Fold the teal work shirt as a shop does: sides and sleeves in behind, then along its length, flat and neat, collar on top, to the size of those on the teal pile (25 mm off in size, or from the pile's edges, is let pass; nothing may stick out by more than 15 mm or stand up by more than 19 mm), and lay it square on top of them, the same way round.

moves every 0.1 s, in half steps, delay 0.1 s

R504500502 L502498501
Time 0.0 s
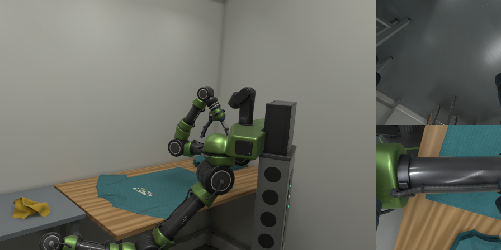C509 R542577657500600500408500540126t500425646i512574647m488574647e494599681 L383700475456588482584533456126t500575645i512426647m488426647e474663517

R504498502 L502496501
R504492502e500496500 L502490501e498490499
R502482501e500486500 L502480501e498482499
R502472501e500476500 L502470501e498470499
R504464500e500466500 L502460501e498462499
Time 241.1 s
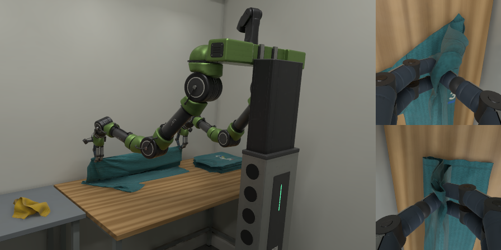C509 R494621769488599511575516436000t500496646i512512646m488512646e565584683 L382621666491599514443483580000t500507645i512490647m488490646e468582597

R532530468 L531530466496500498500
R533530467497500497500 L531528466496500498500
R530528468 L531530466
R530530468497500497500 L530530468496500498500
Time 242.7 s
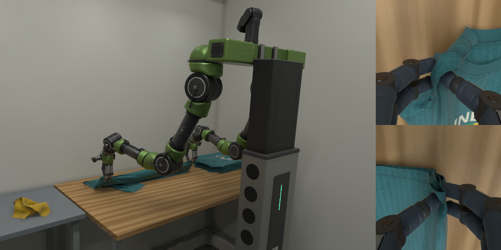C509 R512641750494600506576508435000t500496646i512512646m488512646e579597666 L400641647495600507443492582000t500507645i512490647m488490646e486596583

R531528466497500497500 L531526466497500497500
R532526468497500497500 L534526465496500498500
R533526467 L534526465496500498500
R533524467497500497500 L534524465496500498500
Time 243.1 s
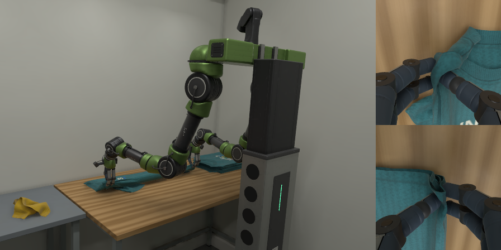C509 R517646744496600504576506435000t500496646i512512646m488512646e583599661 L405645641497600505443494582000t500507645i512490647m488490646e491598580

R533524467 L534524465496500498500
R533522467497500497500 L533522467496500498500
R530522468 L531522466496502498500
R528520471497500497500 L529520469
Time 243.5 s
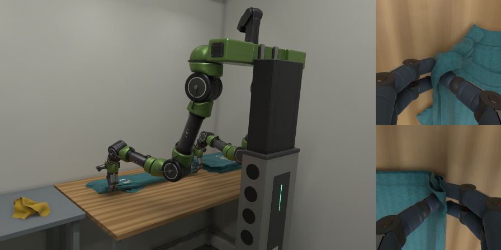C509 R521649740497600503576504435000t500496646i512512646m488512646e586601656 L410649636497600504443496582000t500507645i512490647m488490646e496600576

R526518472 L527518470497502497500
R524514476 L522514475
R521512479498500499500 L522514477
R517510481 L517510481498500499500
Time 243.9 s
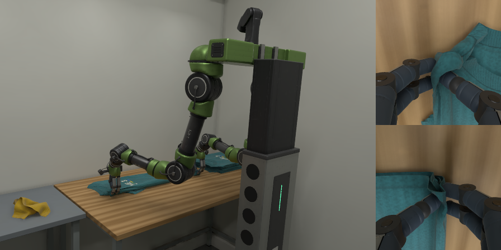C509 R525651736498600502576503435000t500496646i512512646m488512646e589602653 L413651632499600503443497582000t500507645i512490647m488490646e499601574

R516510485498500499500 L516508483
R512506488 L512506488
R510504492 L509504491
L505502494
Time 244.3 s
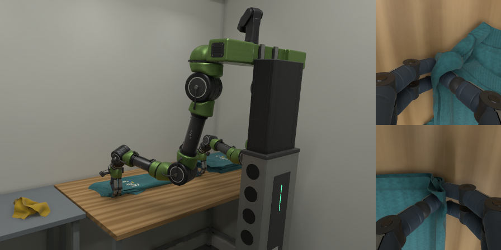C509 R526653734498600501576502435000t500496646i512512646m488512646e590602651 L415653630499600502443498582000t500507645i512490647m488490646e501601573

hold
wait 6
R500496500 L500496500
R499490502 L497490501
R497484503 L497484503
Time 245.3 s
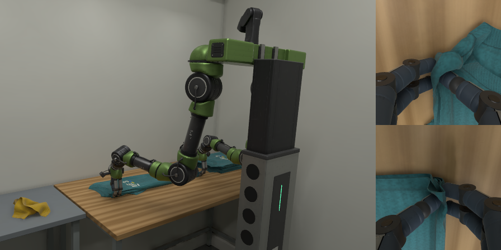C509 R527653733498600501576502435000t500496646i512512646m488512646e590602651 L415653630499600502443498582000t500507645i512490647m488490646e501601572

R496478505 L496478505
R494472508502500501500 L492470507502500501500
R493466510 L489464510
R490458513503500503500 L487458514504500502500
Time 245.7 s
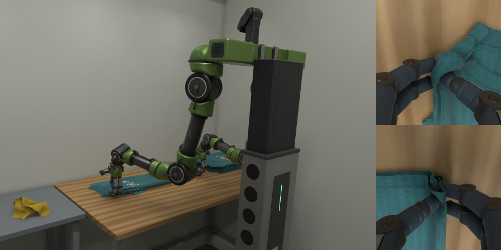C509 R526650734498600501576502435000t500496646i512512646m488512646e590602652 L414650631499600502443498582000t500507645i512490647m488490646e500601573

R486452516 L484454515503500503500
R483448519503500503500 L483448519503500503500
R481444522503500503500 L479444521503500503500
R478442525503500503500 L475440526505500504500
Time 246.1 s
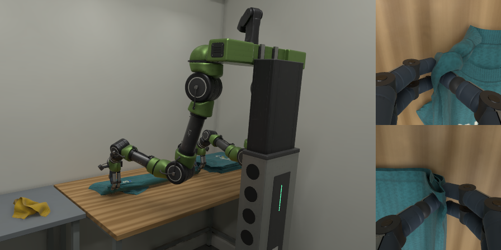C509 R523643737497600503576504435000t500496646i512512646m488512646e588601655 L412643634498600504443496582000t500507645i512490647m488490646e497600575

R476440529505500504500 L472442527505498502500
R473442530505500504500 L472442529505498502500
R473442531505500504500 L471442531505498502500
R470444532505500504500 L470442532505498504500
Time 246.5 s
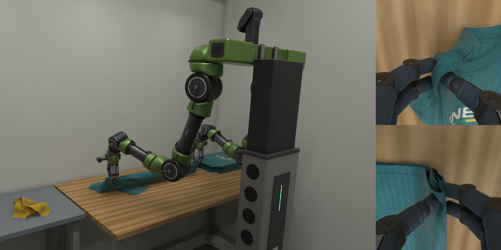C509 R519634741495600505576507435000t500496646i512512646m488512646e584600659 L408634638496600506443493582000t500507645i512490647m488490646e492599578

R469444534505500504500 L467444533505500504500
R468446536505500504500 L466446535505500504500
R468446536504500506500 L466448537505500504500
R467448538504500506500 L465448539505498504500
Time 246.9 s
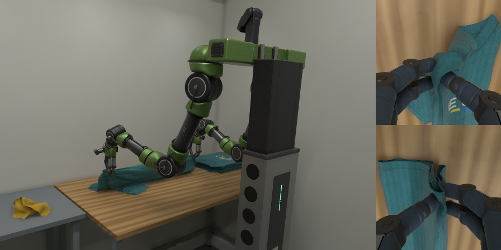C509 R514626747492599507575510435000t500496646i512512646m488512646e580597665 L402626644494599509443490581000t500507645i512490647m488490646e486596582

R467450538504500506500 L465448539506498505500
R467450538 L466448537
R466450537505500504500 L464450536505500502500
R465450539 L463450538505500502500
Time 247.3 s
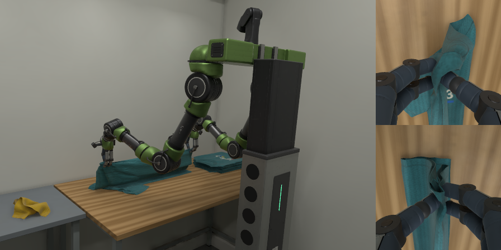C509 R509618753490599509575513435000t500496646i512512646m488512646e575594671 L397618650492599511442486581000t500507645i512490647m488490646e480592587

R465452539503500503500 L463452538
R464452541503500503500 L462452540505500504500
R464454541503500503500 L461454542
R463456543505500504500 L461456542505500504500
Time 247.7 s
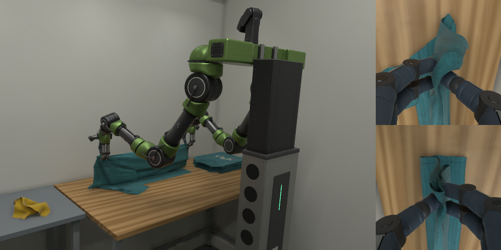C509 R503611759488599510575516436000t500496646i512512646m488512646e570589678 L391611657491599513443484580000t500507645i512490647m488490646e474587592

R463458543505500504500 L460458544
R460462544 L459460543505500504500
R460462544503500503500 L459462543
R460464545503500503500 L459464543
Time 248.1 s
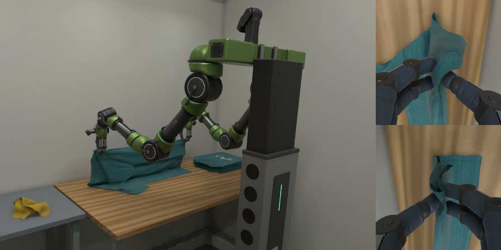C509 R497605766486598512575518436000t500496645i512512646m488512646e565584684 L384605664490598515443482580000t500507645i512490647m488490646e468582596

R460466544505500504500 L459466543503500503500
R463470543 L461470542
R465474539503500503500 L465474539505500504500
R468478536503500503500 L469476534
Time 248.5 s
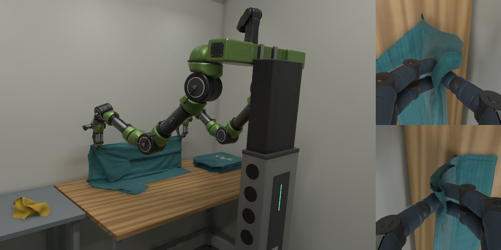C509 R490601773485598513574520436000t500496645i512512646m488512646e561578690 L378601671489598516443480580000t500507645i512490647m488490646e462575601

R473480531 L472480529
R477484527 L475482526
R481486522 L479486521502500501500
R485488518 L486490516
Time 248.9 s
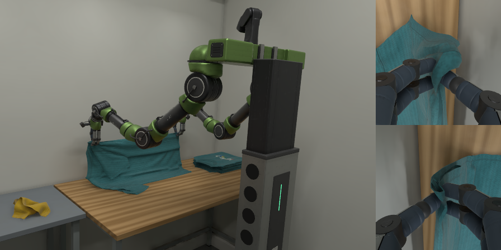C509 R486598779484598514574521436000t500496645i512512646m488512646e558573694 L373598676488598518443479580000t500507645i512490647m488490646e459570604

R491492511 L491492511
R495494506502500501500 L495494506
hold
hold
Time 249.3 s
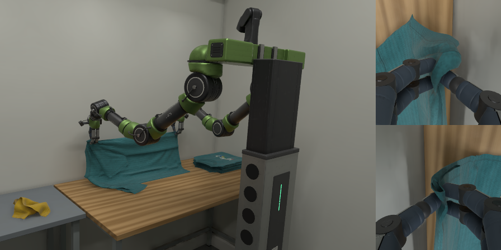C509 R484597781484598514574522436000t500496645i512512646m488512646e556571695 L371597678488598518443478579000t500507645i512490647m488490646e457568605

hold
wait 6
R500496500 L500496500
R498496504 L497494503
R494494508 L493494506
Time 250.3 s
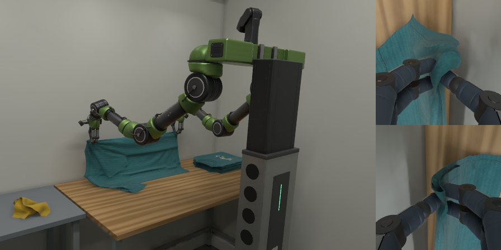C509 R483597781483598515574522437000t500496645i512512646m488512646e556571695 L371597678487598518443478579000t500507645i512490647m488490646e457567606

R493496510 L492496507
R495504506 L496506505
R499514502 L499514502
R504526495 L504524495
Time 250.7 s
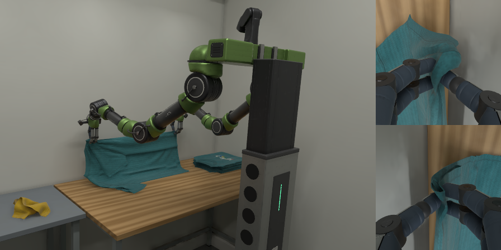C509 R482597782484598515574522437000t500496645i512512646m488512646e555569696 L370597679488598518443478579000t500507645i512490647m488490646e456566606

R508530493 L508530493
R515528487 L513528486
R520522480500500500500 L518522480
R528516473 L526516472
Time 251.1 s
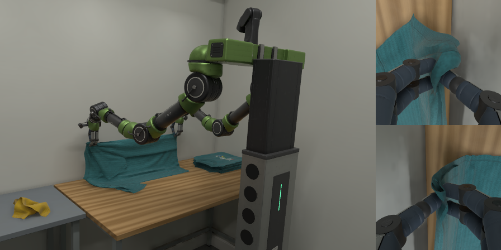C509 R483602781483598515574522437000t500496645i512512646m488512646e557572694 L371602678487598518443478579000t500507645i512490647m488490646e458569605

R533512467498500499500 L533512467498500499500
R536510464 L537510462
R537510462498500499500 L537510462
R536512464 L535510461498500499500
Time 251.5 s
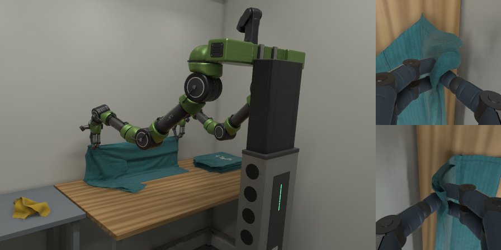C509 R488604776484598514574522436000t500496645i512512646m488512646e561578690 L375604674488598518443479580000t500507645i512490647m488490646e462575601

R534512465497500497500 L532512464
R533512467 L531512466497500497500
R532514468497500497500 L531514466
R530512468 L530512468497500497500
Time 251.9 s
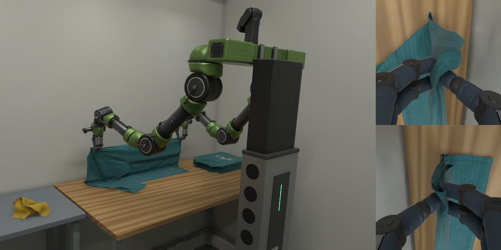C509 R492606771485598513574520436000t500496645i512512646m488512646e564582686 L380606668488598517443480580000t500507645i512490647m488490646e466580598

R530514468497500497500 L531514466
R530514468 L530514468496500498500
R532516468497500497500 L531516466
R531516470 L530516468496500498500
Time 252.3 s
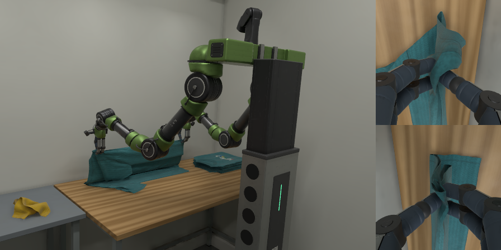C509 R497608766486598512575518436000t500496645i512512646m488512646e567586682 L384608663490598515443482580000t500507645i512490647m488490646e470584595

R529516469497500497500 L530516468
R529518469 L529516469496500498500
R529518469497500497500 L529518469
R529518469 L529518469496500498500
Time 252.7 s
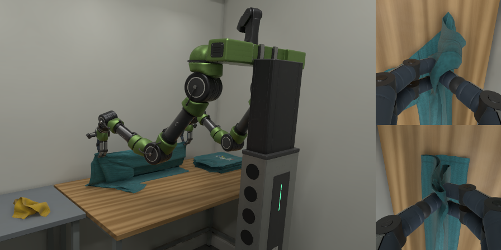C509 R501611762488599511575516436000t500496645i512512646m488512646e570589678 L389611659490599514443483580000t500507645i512490647m488490646e474587592

R528518471 L530520468497500497500
R528520471497500497500 L529520469
R528520471 L529520469497500497500
R528522471497500497500 L528520471
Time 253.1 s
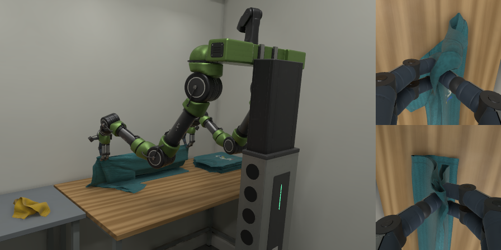C509 R505615757489599510575515436000t500496645i512512646m488512646e573592674 L393614654492599512443485580000t500507645i512490647m488490646e478590589

R528522471 L528522471496500498500
R528522471497500497500 L527522470496500498500
R528522473 L527522470
R524520476 L523520473496500498500
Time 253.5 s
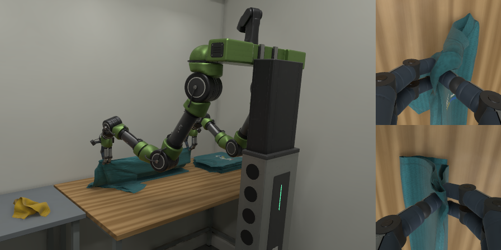C509 R509618753490599508575513435000t500496645i512512646m488512646e576595670 L397618650493599511442487581000t500507645i512490647m488490646e482593586

R521520479499500497500 L522518477
R517516481 L517516481
R516514485 L516514483
R512510488498500499500 L512510488498500499500
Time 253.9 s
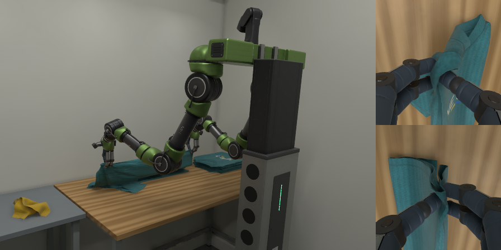C509 R512621749492599508575511435000t500496645i512512646m488512646e578596667 L400621646493599509442489581000t500507645i512490647m488490646e485595584

R510506492 L509506491
hold
hold
hold
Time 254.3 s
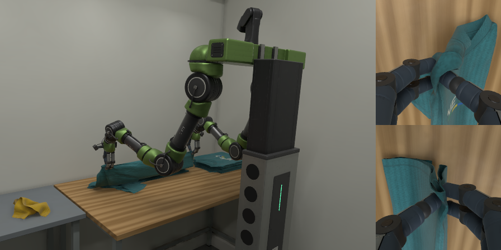C509 R513623748492599507575511435000t500496645i512512646m488512646e579597666 L401622645494599509442489581000t500507645i512490647m488490646e485595583

hold
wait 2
L504498495
R503498497 L505496494
R505496494 L509496491
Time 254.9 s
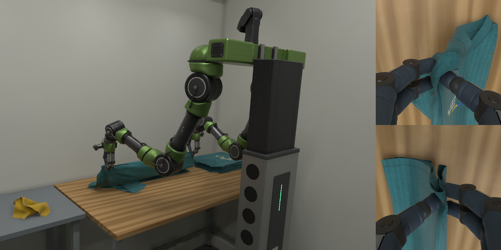C509 R513623748492599507575511435000t500496645i512512646m488512646e579597666 L402623645494599508442490581000t500507645i512490647m488490646e486596583

R508496493 L509494489
R511494490498500499500 L513492486
R511494490 L516490483498500499500
R512494488499500497500 L517490481
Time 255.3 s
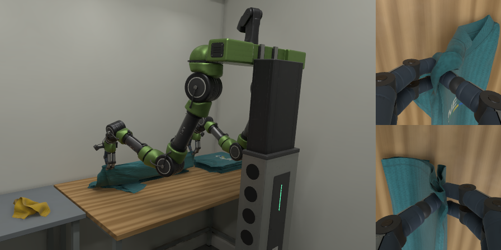C509 R514622747492599506576510435000t500496645i512512646m488512646e580597665 L403622643494599508442490581000t500507645i512490647m488490646e487596582

R512494488 L517492481
R512494488 L517492481
R511494490 L516492483
L513492486
